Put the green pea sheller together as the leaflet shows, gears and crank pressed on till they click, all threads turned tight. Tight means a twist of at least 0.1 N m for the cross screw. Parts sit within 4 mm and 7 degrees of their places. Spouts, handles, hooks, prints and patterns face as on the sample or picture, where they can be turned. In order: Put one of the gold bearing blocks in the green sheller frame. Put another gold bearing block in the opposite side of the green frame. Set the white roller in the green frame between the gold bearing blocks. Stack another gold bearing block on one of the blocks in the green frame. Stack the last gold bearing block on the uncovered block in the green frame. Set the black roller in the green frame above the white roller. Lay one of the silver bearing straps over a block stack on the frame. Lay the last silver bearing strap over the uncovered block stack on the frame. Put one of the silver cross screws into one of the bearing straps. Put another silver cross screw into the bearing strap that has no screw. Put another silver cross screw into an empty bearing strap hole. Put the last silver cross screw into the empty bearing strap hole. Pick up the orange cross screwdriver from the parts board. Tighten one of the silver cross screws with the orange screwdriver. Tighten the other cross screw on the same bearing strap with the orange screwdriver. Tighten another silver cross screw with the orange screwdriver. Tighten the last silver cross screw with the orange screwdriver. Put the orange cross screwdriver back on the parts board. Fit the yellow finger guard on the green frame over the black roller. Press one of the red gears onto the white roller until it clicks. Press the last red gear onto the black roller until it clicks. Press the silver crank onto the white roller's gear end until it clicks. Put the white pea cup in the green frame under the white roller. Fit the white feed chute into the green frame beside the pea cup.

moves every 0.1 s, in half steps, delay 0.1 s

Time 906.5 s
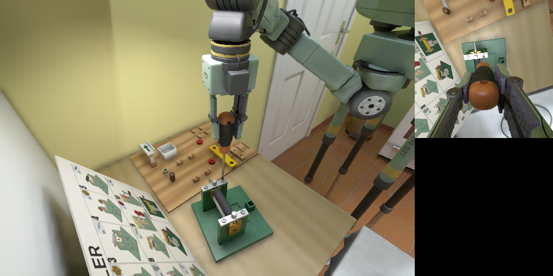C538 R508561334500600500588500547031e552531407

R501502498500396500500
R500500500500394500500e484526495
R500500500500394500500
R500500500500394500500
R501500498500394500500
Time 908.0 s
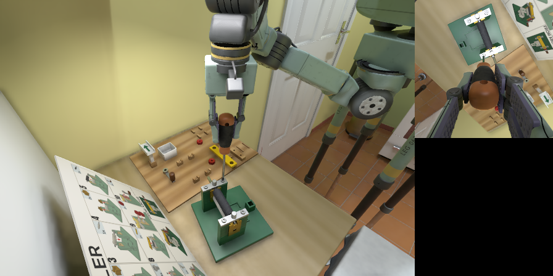C538 R509562334500600500400500497031e547540406

R500508500501500498500
hold
hold
R500508500501532498500
R498508499501560498500
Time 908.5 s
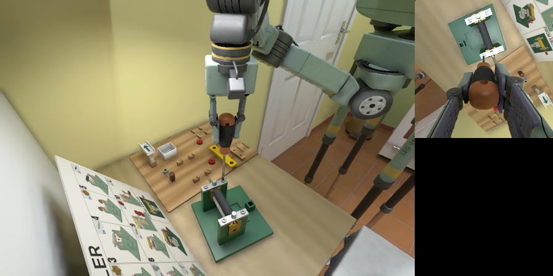C538 R509562334499600500400499505031e547539406

R498508499501572498500
R499508502501572498500
R499508502501574498500
R499508502501572498500
R500508500501572498500
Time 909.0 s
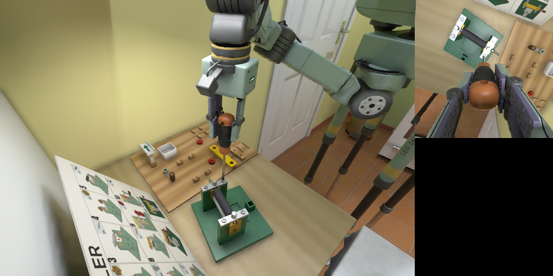C538 R509562334500600500425500566031e549536407

R500508500501572498500
R500508500501572498500
R498508499501572498500
R498508499501574498500
R500508500501572498500
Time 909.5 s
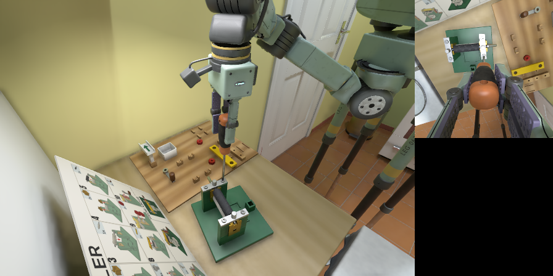C538 R509562334500600500489500599031e551532407

R500508500501572498500
R500508500501572498500
R500508500501572498500e499504502
R499508502501572498500e493514503
R497508501499572497500e499504502
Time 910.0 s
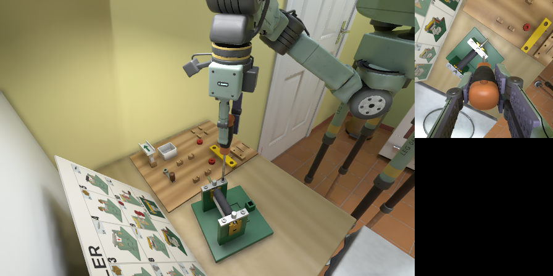C538 R509562334499600500546500589031e552530408

R497508501499574497500e503498502
R500508500501572498500e496508500
R500508500500572500500e495508501
R500508500500572500500
R498508499501570498500
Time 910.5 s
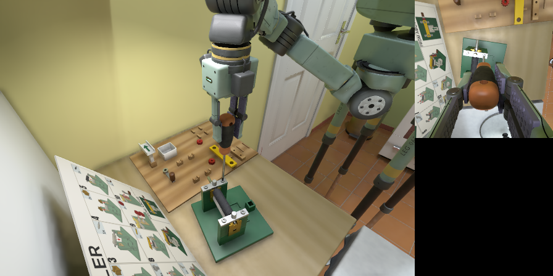C538 R509562334499600500591501541031e553530408

R498500499500480500500
hold
hold
hold
R500500500
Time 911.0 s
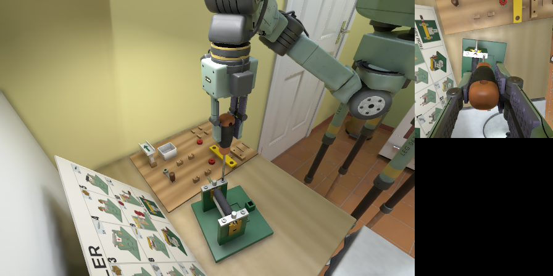C538 R509562334500600500587500549031e552530407

R500494500
R500474500
R500460512500488500500
R502462536502462501500
R501476561503438499500
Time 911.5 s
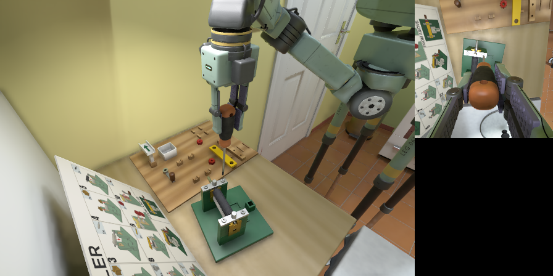C538 R509555337499600500580501560031e554528408

R502496578503422499500
R502514583503416499500
R502520583505414499500
R503520585505410499500
R502518583504414498500
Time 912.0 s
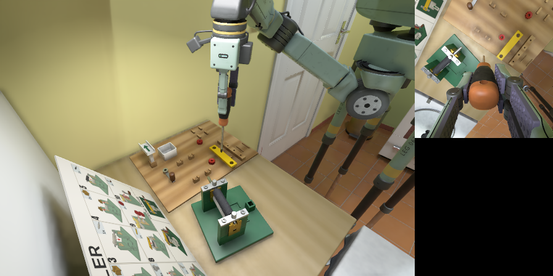C538 R510558360498600503514498599031e555534427

R503518585504412498500
R502518583505412499500e520524563
R502518583507414497500e529514561
R504518584507414497500e532512559
R503518585507412497500e544498559
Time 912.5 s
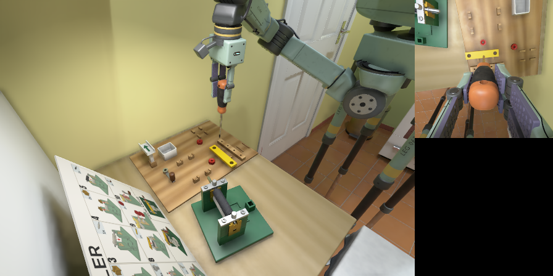C538 R510563383497600505436494577031e562541445

R503518585508412495500e555482556
R503516581506414494500e548494549
R502518583508414495500e544502547
R501518584508414495500e542510546
R502516583508412495500e546508544
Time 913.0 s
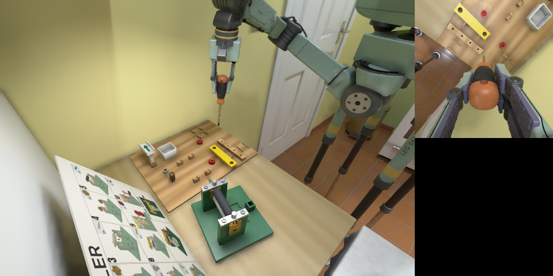C538 R511568407495600508400495504031e575540459

R501520584508412495500e547512542
R502522583508414495500e551506540
R505534566510426499500e546512537
R514558523516458507500
R523574486522484513500
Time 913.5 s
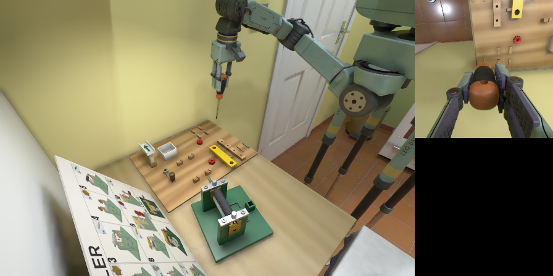C538 R513578424489599513420499440031e587544470

R527568467525496517500
R525548466522500518500
R522536471517500515500
R519532476511500509500
R519526476500500500500
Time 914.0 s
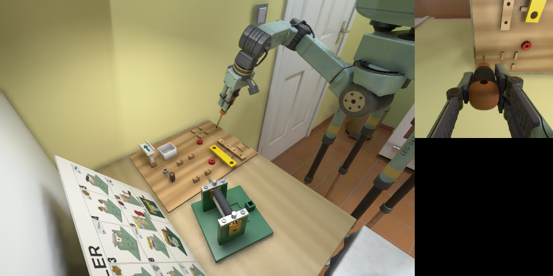C538 R519592416475592531421500439031e588543470

R521520473492500493500
R522524471489500491500
R521526473489500491500
R520530475487500490500
R518530478487500490500
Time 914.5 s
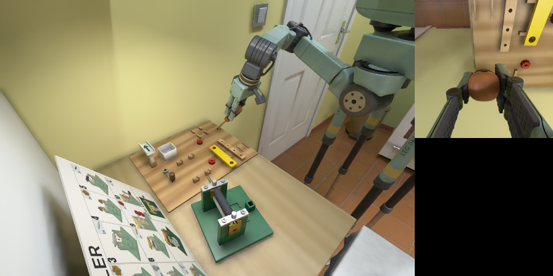C538 R525598409481595524421500438031e586547470

R517532480489500491500
R517534480489500491500
R514534480489500491500
R513534482489500491500
R512536484489500491500
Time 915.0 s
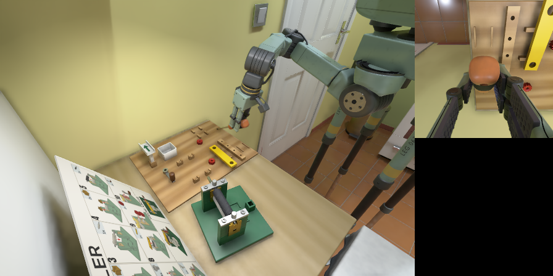C538 R529607403488598515421500438031e584553471

R511538486489500491500
R510538487489500491500
R509540489489500491500
R508540491489500491500
R507542492489500491500
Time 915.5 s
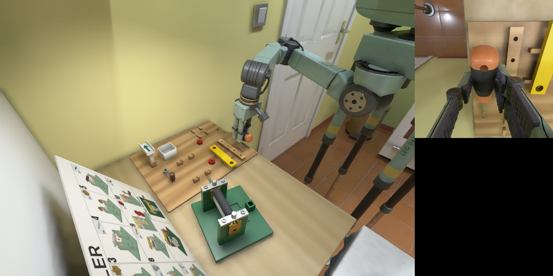C538 R532619400496600505421500438031e583561473

R503540495491500492500
R502534497490500494500
R501518498
hold
hold
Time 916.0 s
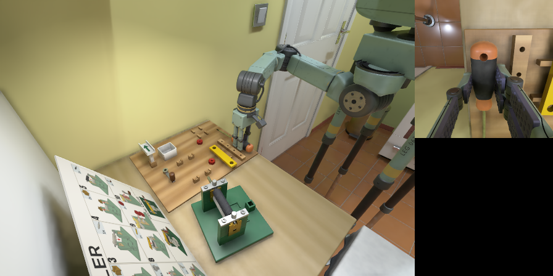C538 R532625399499600500421499439031e584567474

R500502500500500500515
hold
R500500500
hold
hold
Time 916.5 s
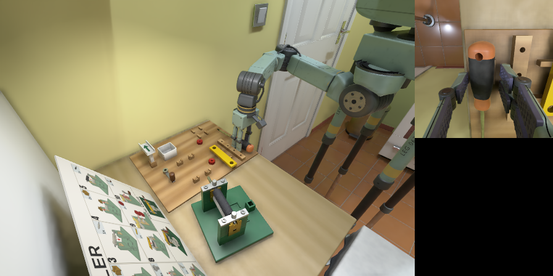C538 R532625399499600500421499439046e584567474

hold
hold
hold
R500484500
R498464499500500500494
R493442496
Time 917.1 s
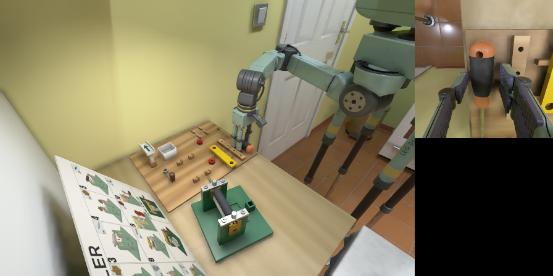C538 R532619399499600500421499439044e584565474

R485430486
R466444468501502498500
R444462450
R433474441498504499500
R435482445500504500500
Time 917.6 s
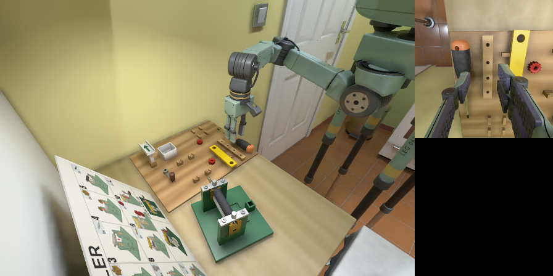C538 R521607389500600500420500440040e572557463

R448502455
R464524467499502502500
R480536483
R493534496
R500520500
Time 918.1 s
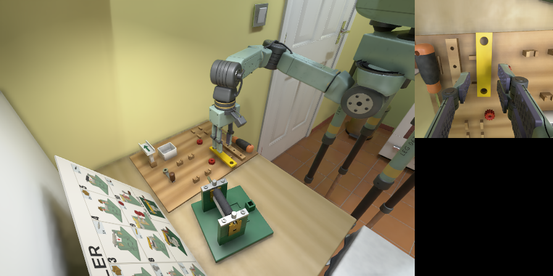C538 R512613382500600500419500441040e563559456

hold
hold
R500512500
R500524500
R500530500
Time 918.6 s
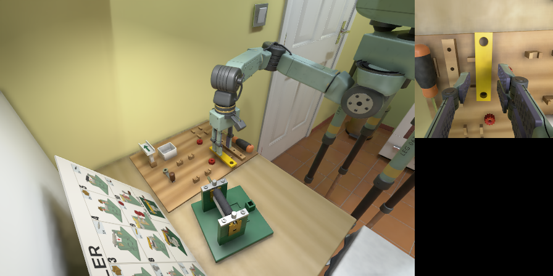C538 R512616382500600500419500441040e563561456

R500528500
R500526500
R500522500
R500512500
hold
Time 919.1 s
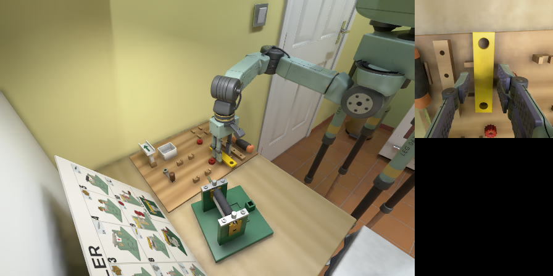C538 R512622382500600500419500441040e563564457

hold
R500500500500500500460
hold
hold
hold
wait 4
